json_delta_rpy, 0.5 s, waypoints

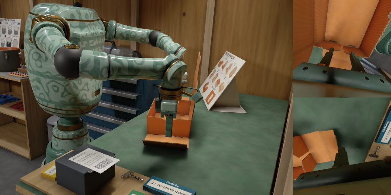R 542 -336 95, 1 1 -100, 7 -100 -1, 0. L 504 83 92, 0 -1 -100, -100 -8 0, 52. Base. Camera 636 -1110 450, -21 93 -29, 97 22 3

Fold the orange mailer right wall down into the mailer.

{"right": {"position": {"x": 2.2, "y": -9.3, "z": -51.9}, "rotation": {"roll": -0.2, "pitch": 0.3, "yaw": 0.0}}, "left": {"position": {"x": 0.2, "y": 0.8, "z": -7.3}, "rotation": {"roll": 0.0, "pitch": 0.5, "yaw": 0.0}, "grip": 0.48}, "base": {"forward": 0.0, "left": 0.1, "turn_left": 0.0}}
